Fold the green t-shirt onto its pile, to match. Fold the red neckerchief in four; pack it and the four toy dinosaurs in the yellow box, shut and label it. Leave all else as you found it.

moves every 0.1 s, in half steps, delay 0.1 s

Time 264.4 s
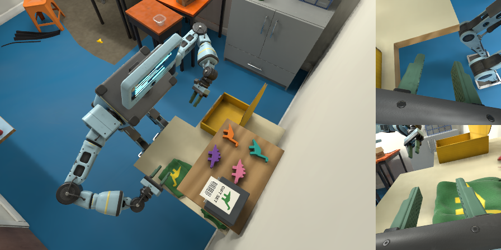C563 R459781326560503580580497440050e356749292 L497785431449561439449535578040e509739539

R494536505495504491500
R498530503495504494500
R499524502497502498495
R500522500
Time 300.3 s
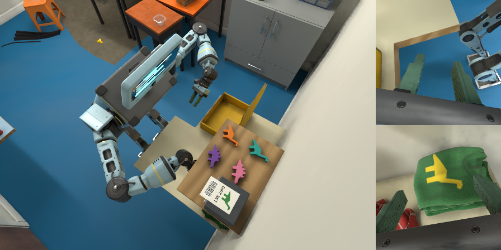C563 R524764298568553450441500420098e418737292 L497785431449561439449535578040e509739539

R500500500
hold
hold
R513502487502500501492e508494503
R527502475503500502480e515490507
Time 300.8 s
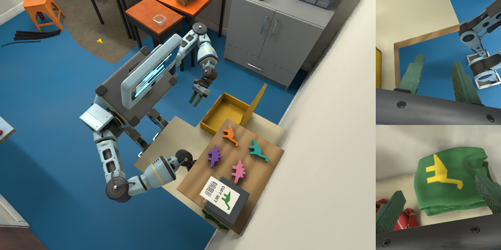C563 R524764298568553450440500420103e418736292 L497785431449561439449535578040e509739539

R541504463505500506500
R548508454507500511487
R548512454508500509500
R543512460507500508489
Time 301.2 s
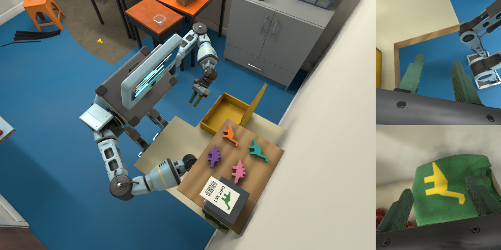C563 R533765289564559452440500420070e425735295 L497785431449561439449535578040e509739539

R540516465505500509500
R536518470505500509496
R531522473505500506500
R527526478505500504500
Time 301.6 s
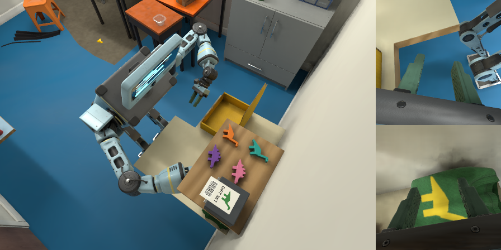C563 R542769282560566455440500420055e433736300 L497785431449561439449535578040e509739539

R519528485
R513528490
R506526495
R504524498
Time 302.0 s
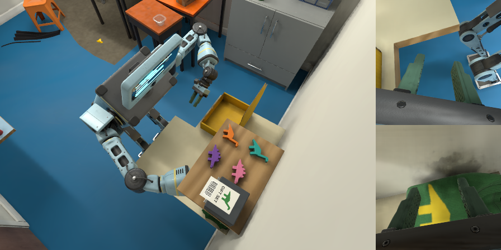C563 R546775279559567456440500420055e436739302 L497785431449561439449535578040e509739539

R503520500
R500520500
R500518500
R500516500
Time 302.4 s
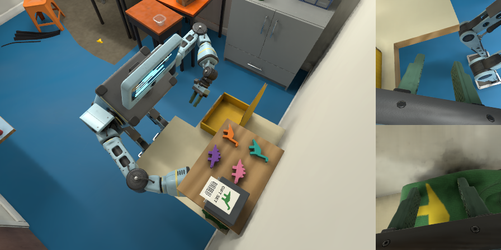C563 R546779279560567456440500420055e436741302 L497785431449561439449535578040e509739539

R500512500
R500508500
hold
hold
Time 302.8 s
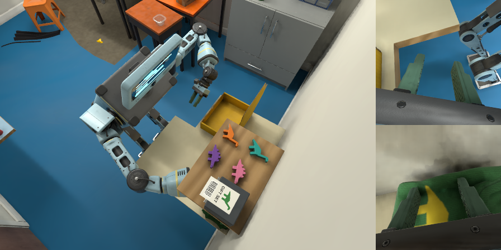C563 R546781279560567456440500420055e436742302 L497785431449561439449535578040e509739539

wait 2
R500492500
R500482500
R499472502
R498466503
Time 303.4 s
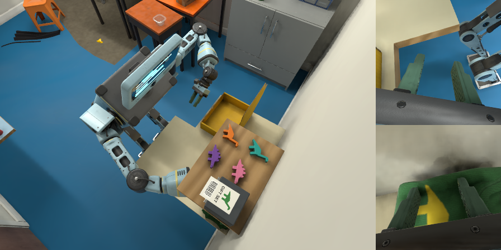C563 R546778279560567456440500420055e436741302 L497785431449561439449535578040e509739539

R496466505
R497470508500500500504e494478498
R492476514
R486482525
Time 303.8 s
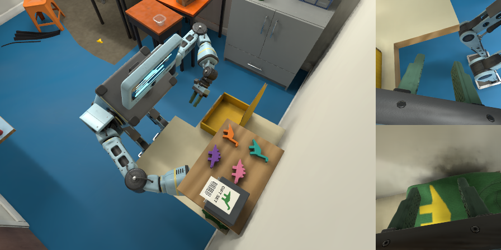C563 R545772280560567456440500420059e435737301 L497785431449561439449535578040e509739539

R479486547
R471486566
R467490581
R468494587500500500503
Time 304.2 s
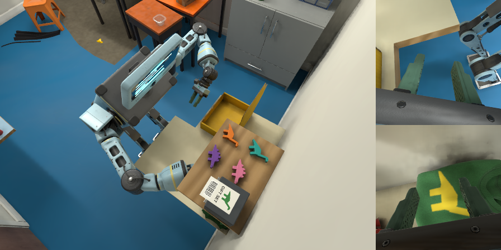C563 R540769292560567456440500420059e432735299 L497785431449561439449535578040e509739539

R474498586500500503500
R480500581502500504504
R487500579e522490514
R491502577502500504503e522486517
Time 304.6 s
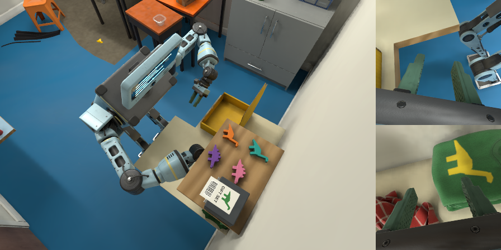C563 R535768310559568456440500420065e434734301 L497785431449561439449535578040e509739539

R497502579504500505500
R501502577
R501506564502500504500
R503502545503500502500
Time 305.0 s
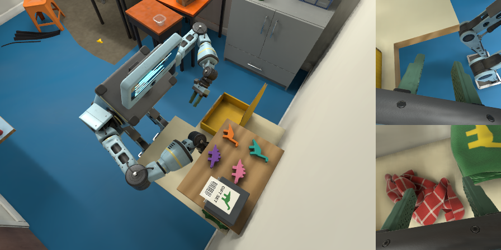C563 R534769327558570457440500420068e441732306 L497785431449561439449535578040e509739539

R502500524
R499500507500500500505
hold
hold
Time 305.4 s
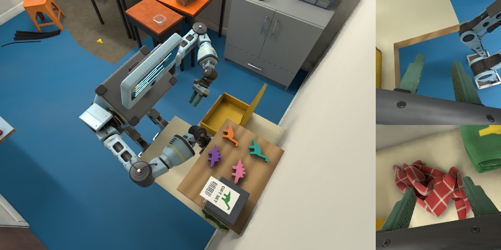C563 R534769331557570458440500420073e442732307 L497785431449561439449535578040e509739539

R500500500500500500497
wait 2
R492506501502500501494
R479510504502500501488
R466516504500500503500
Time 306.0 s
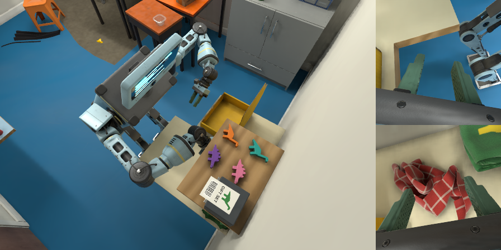C563 R532770331557571458440500420065e441733306 L497785431449561439449535578040e509739539

R458520505502500504489
R454524507
R453524509503500502494
R453524509
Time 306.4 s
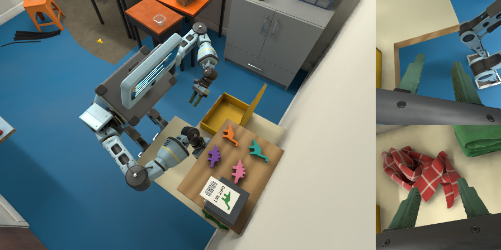C563 R522775333555573459440500420048e436735302 L497785431449561439449535578040e509739539

R454522507502500504497
R462518506
R475512506
R486506502
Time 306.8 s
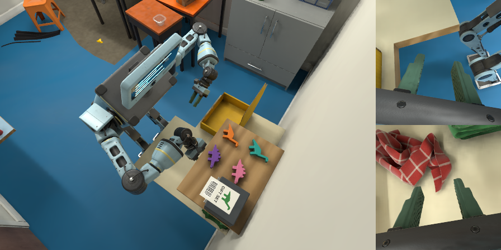C563 R514778335554574460440500420045e433737300 L497785431449561439449535578040e509739539

R496502499
hold
hold
R504512498
R509522495502500501503
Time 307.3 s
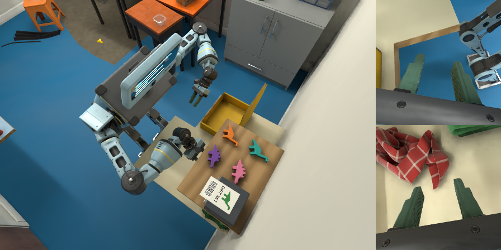C563 R514779334554574460440500420045e432738300 L497785431449561439449535578040e509739539

R513534490
R514538488500500500497
R513538490
R512532491500500500495
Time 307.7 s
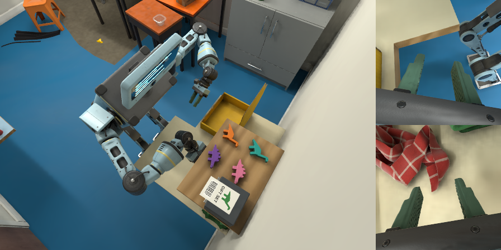C563 R516786332554574460440500420042e433742300 L497785431449561439449535578040e509739539

R509526495
R506524495
R505520496e503506502
R505516496e501498498
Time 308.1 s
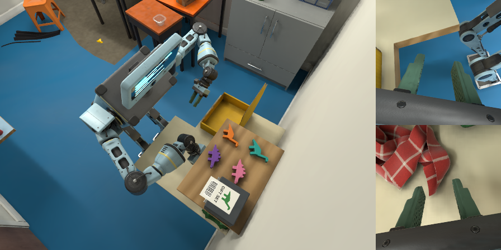C563 R518792331553575460440500420041e433745300 L497785431449561439449535578040e509739539

R504510498e502502501
R503504500
hold
hold
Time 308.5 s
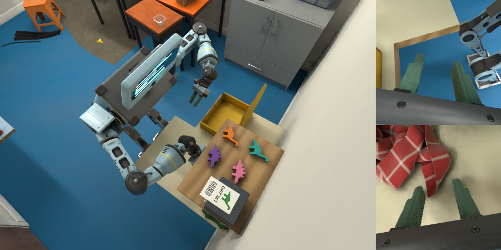C563 R519794331554574460440500420041e433745301 L497785431449561439449535578040e509739539

R500500500500500500489
hold
hold
hold
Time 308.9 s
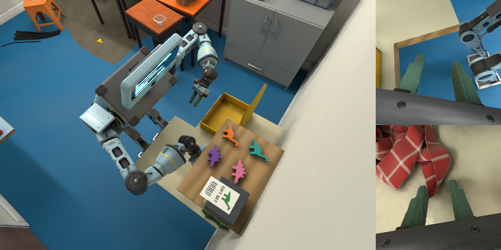C563 R519794331554574460440500420030e433745301 L497785431449561439449535578040e509739539

R500500500500500500490
hold
R500500500500500500490
hold
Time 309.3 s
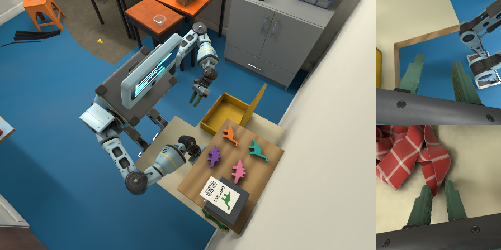C563 R519794331554574460440500420014e433745301 L497785431449561439449535578040e509739539

R500500500500500500490
hold
hold
hold
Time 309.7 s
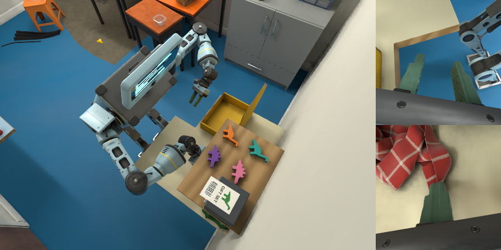C563 R519794331554574460440500420000e433745301 L497785431449561439449535578040e509739539

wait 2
R497494500500500500514
R496486502500500500523
R499486502
R500490500500500500525
R500494500
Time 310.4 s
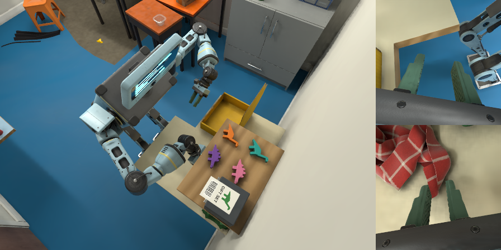C563 R518792331554574460440500420037e433744300 L497785431449561439449535578040e509739539

hold
hold
R501500498500500500508
R505502496
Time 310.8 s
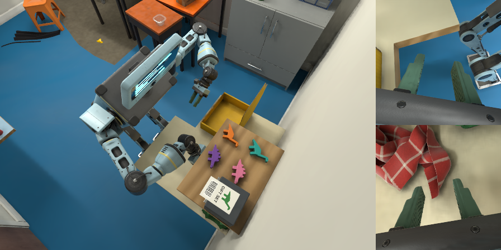C563 R518791331554574460440500420049e433744300 L497785431449561439449535578040e509739539

R511504493
R512506491
R511510493
R506512495
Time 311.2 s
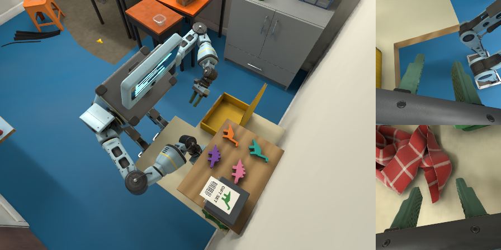C563 R520792329554574460440500420050e434744301 L497785431449561439449535578040e509739539

R501512498
R500510500
R500508500
hold
